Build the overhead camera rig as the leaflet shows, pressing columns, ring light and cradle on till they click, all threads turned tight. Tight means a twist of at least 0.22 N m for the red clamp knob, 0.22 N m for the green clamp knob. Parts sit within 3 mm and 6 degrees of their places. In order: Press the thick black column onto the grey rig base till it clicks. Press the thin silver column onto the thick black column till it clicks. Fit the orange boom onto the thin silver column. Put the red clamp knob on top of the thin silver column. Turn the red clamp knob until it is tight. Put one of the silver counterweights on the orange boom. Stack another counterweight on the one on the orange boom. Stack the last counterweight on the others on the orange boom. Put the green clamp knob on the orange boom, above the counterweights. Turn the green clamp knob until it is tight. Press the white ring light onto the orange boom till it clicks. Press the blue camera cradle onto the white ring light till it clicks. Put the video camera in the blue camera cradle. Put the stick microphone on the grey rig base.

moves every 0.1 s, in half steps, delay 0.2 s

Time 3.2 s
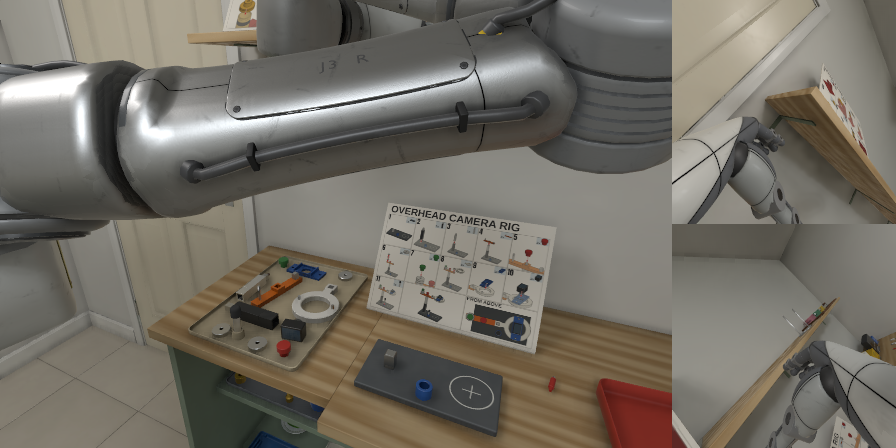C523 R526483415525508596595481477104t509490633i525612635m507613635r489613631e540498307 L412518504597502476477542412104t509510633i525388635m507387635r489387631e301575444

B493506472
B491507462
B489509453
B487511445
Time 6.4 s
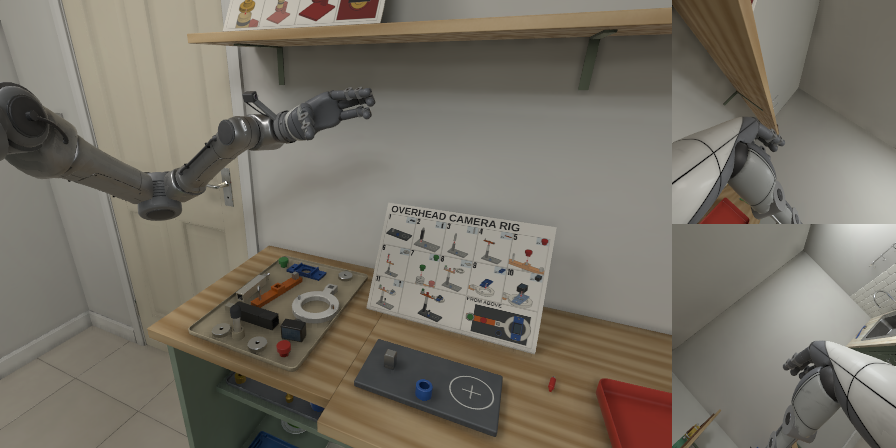C523 R494483276593508535536481409104t509490633i525612635m507613635r489613631e414498201 L500518420536502407415542468104t509510633i525388635m507387635r487443614e387575476

Lr501506474
Lr501502491
Lr500500495
L498502499r500499496
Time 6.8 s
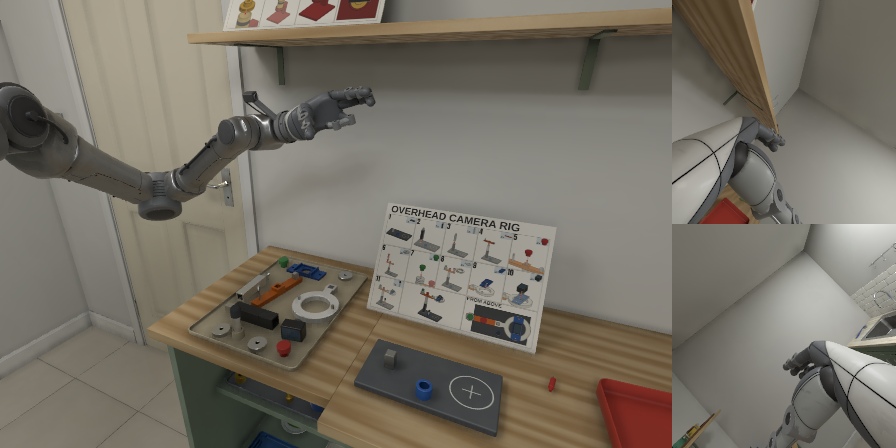C523 R493483276593508535536481409104t509490633i525612635m507613635r489613631e414498201 L500518420536502407415542468104t509510633i526388635m507387635r489458574e387575476

L497520503505496504500
L494552511512490508500e484532480
L492590523520482515500e469554462
L485624537526474522500e453568448
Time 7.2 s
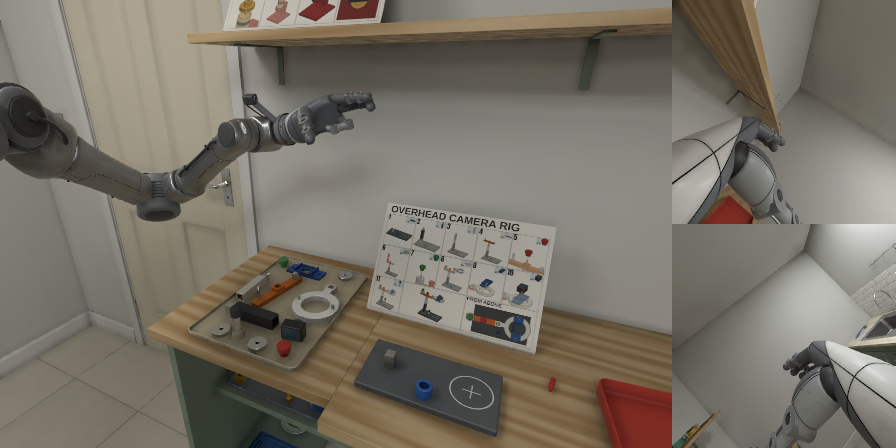C523 R494483276593508535536481409104t509490633i525612635m507613635r489613631e414498201 L500524421540507408415541466104t509510633i526388635m507387635r489457571e384578474

L473654554531464532500e434576435
L455676575534456541500e421578422
L431690595535450550500e411574408
L401694608535444557500e404566399
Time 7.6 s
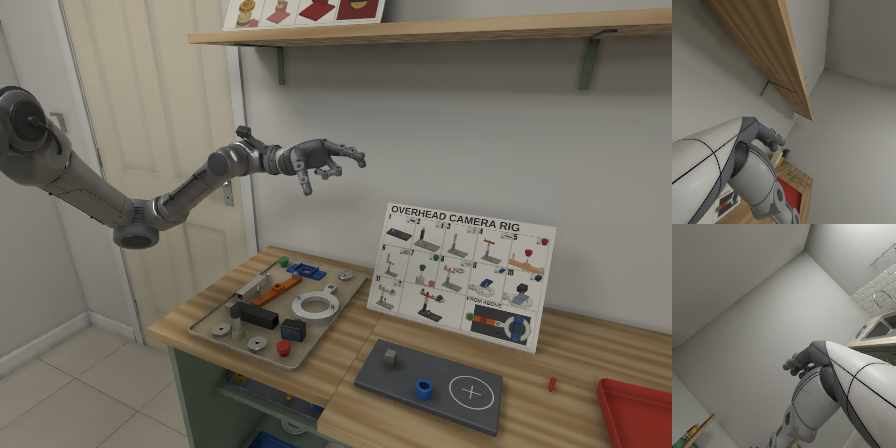C523 R494483276593508535536481409104t509490633i525612635m507613635r489613631e414498201 L494563436557541429418528450104t509510633i526388635m506387635r489457571e370593461

L372682608530442561500e404554397
L348662602525442562500e411540397
L338634588520446560500e421526405
L348602566516452552500e438514422
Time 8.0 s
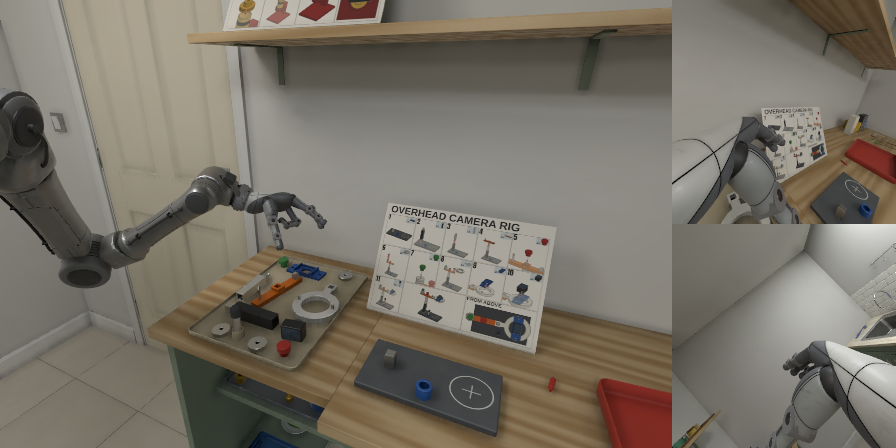C523 R493483276593508535536481409104t509490633i525612635m507613635r489613631e414498201 L470598458556573461434510425104t509510633i526388635m506387635r489457571e349605438

L374572545511462542500e455508440
L419542527507476528500e476504464
L462518512504490514500e492502487
hold
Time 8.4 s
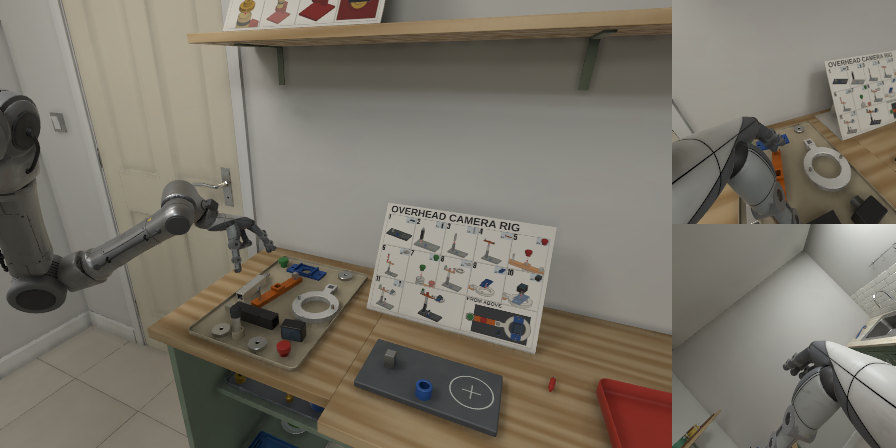C523 R493483275593508535536481409104t509490633i525612635m507613635r489613631e414498201 L443615469540590481456500410104t509510633i526388635m506387635r489457571e337607425

hold
hold
L497498501
hold
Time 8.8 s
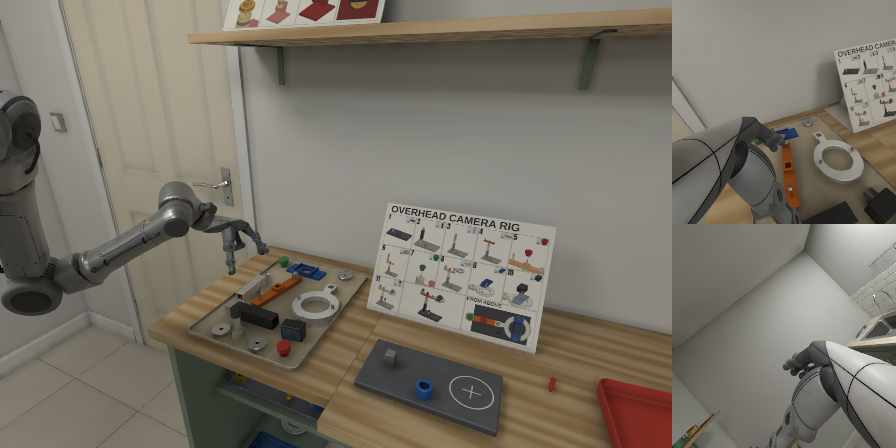C523 R494483276593508535536481409104t509490633i525612635m507613635r489613631e414498201 L442616469538591482457500410104t509510633i526388635m506387635r489457571e337607424

hold
L496498501
hold
hold
hold
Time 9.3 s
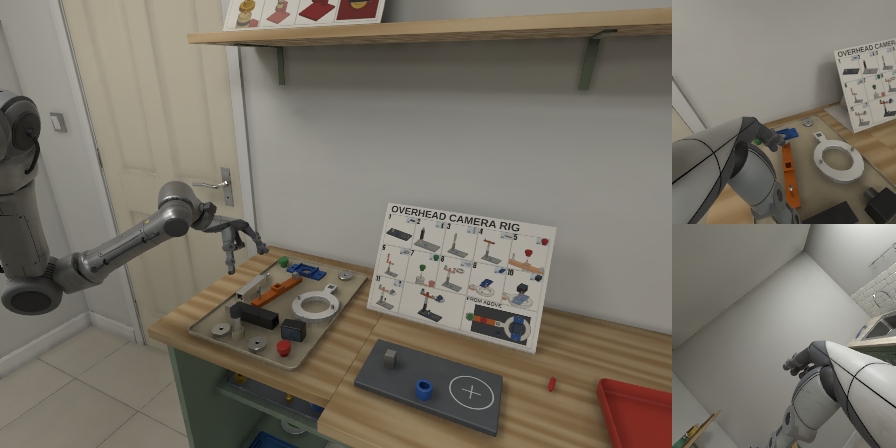C523 R494483276593508535536481409104t509490633i525612635m507613635r489613631e414498201 L441615470538591482457500410104t509510633i526388635m506387635r489457571e337607424

R499502504502498501500
R506518515506494506500
R514542532516486514500
R522566554530476523500e524528510 L500498500
R524590576543468534500e531536515
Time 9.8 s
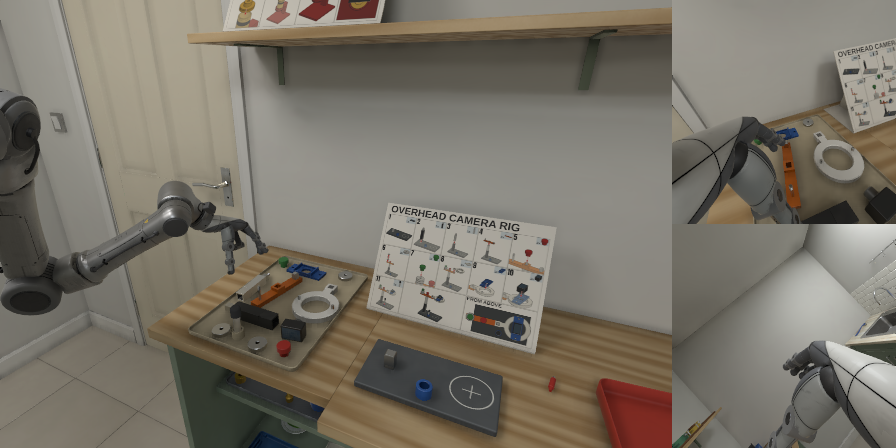C523 R495486278592510538540486409104t509490633i525612635m507613635r489613631e416501202 L441615470538591482457500410104t509510633i526388635m506387635r489457571e337607424

R520610596558464546500e539550522
R509622615573462557500e540562524
R492624633589464567500e542578531 Le502502501
R476616644604468578500e541590535
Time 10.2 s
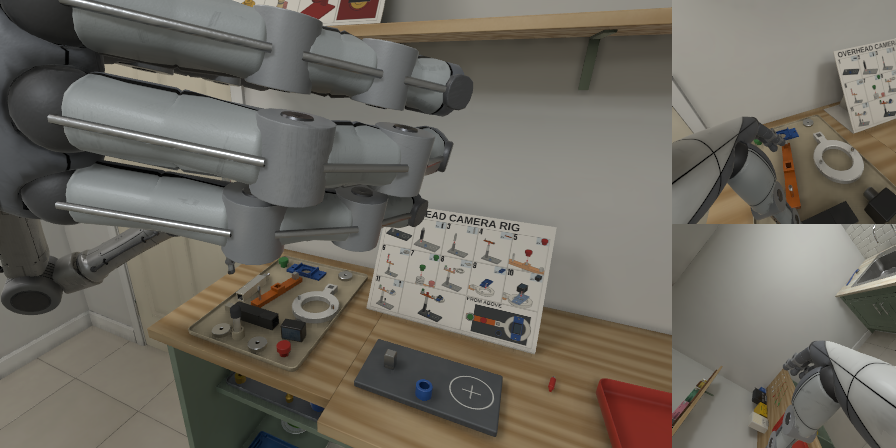C523 R499508297576514563557532424104t509490633i525612635m507613635r489613631e424511207 L442615470538591482457500410104t509510633i526388635m506387635r489457571e337607424

R464600648618476594500e537602545
R463572644626486607500e532608549
R469546631631498617500e523618557
R489526612633508629500e514626564
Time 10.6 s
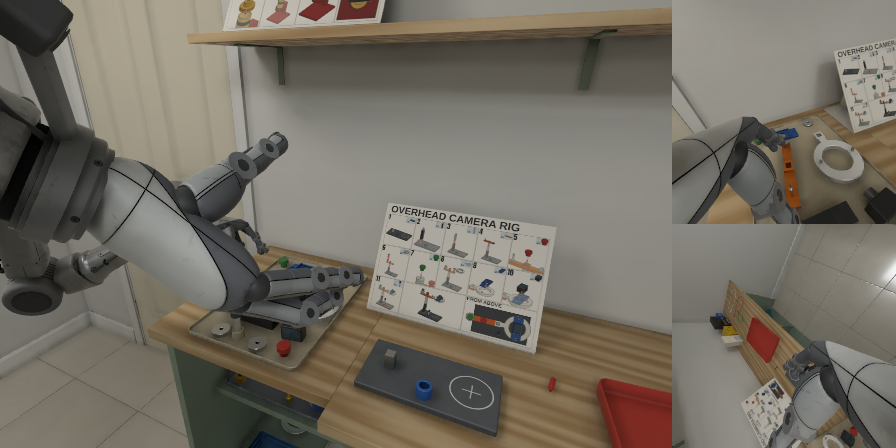C523 R493531332558491581512599502104t509490633i525612635m506613635r489613631e433532216 L442615470538591482457500410104t509510633i526388635m506387635r489457571e337607424

R516516588633516637500e502626568
R546522562627524641500e492626573
R572540537620530643500e481624578
R586568519612532640500e471622583
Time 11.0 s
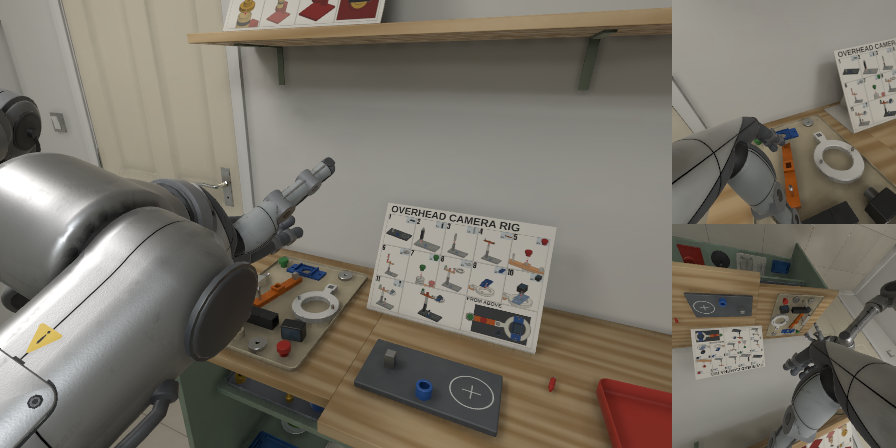C523 R497536351580492559444526579104t509490633i525612635m506613635r489613631e434557230 L442615470538591482457500410104t509510633i526388635m506387635r489457571e337607424

R593596507605536636500
R585624500595540628500
R569642496582540617500
R550650496570538605500
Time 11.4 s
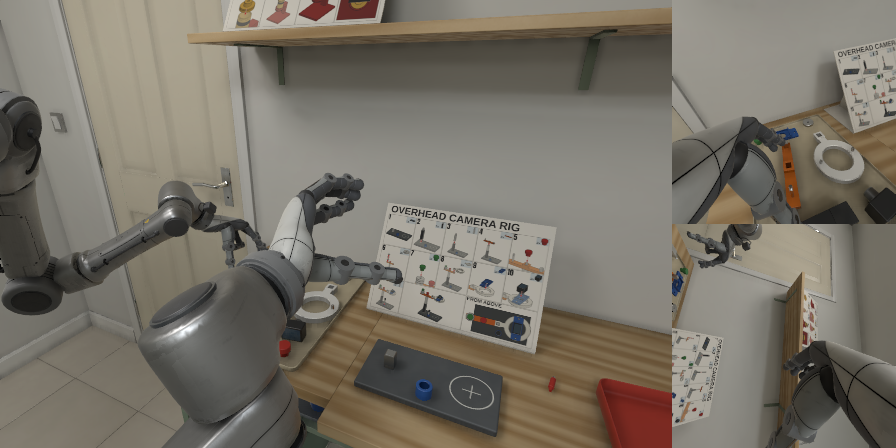C523 R514554353581533549485432571104t509490633i525612635m506613635r489613631e428579247 L442615470538591482457500410104t509510633i526388635m506387635r489457571e337607424

R531644496558536590500
R515628499544532574500
R504600501532524555500
R498570499521518537500
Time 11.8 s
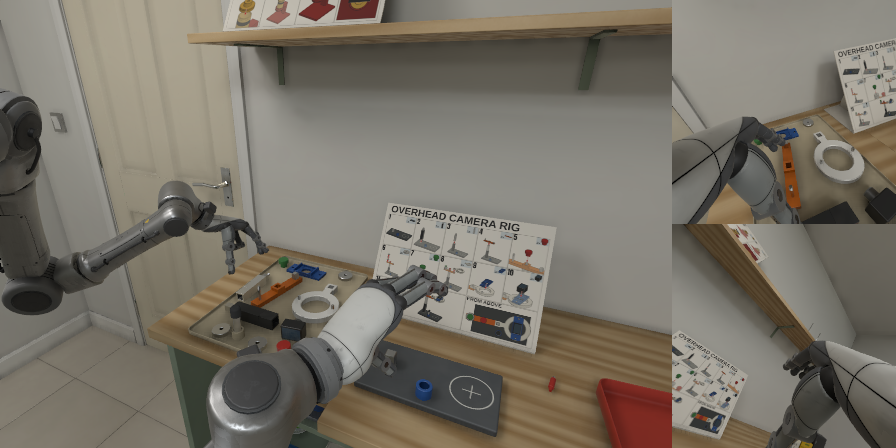C523 R523586353557561555557422527104t509490633i525612635m506613635r489613631e420591259 L442615470538591482457500410104t509510633i526388635m506387635r489457571e337607424

R496536499511510518500
hold
hold
R499498497
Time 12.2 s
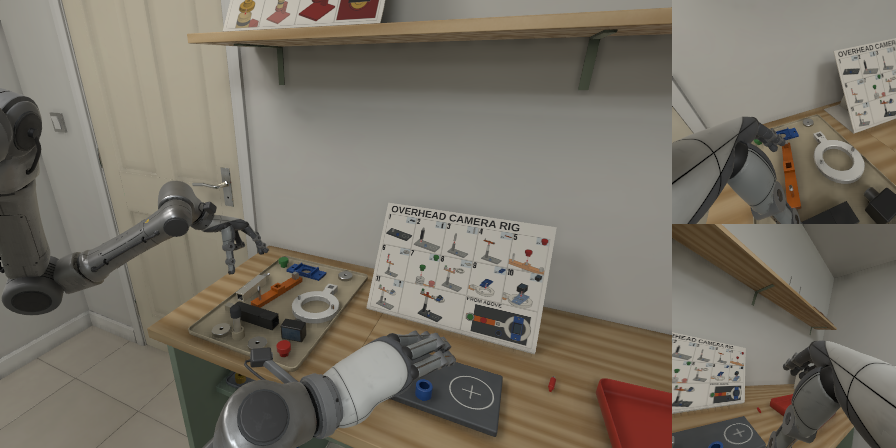C523 R523599354548566558576436510104t509490633i525612635m506613635r489613631e417595263 L442615470538591482457500410104t509510633i526388635m506387635r489457571e337607424

hold
L495502496e496498501
L489514488e476490502
L485522482t500498501i500502501m500502500e465488503
L486518485t500493502i500503501m500503500e476494496
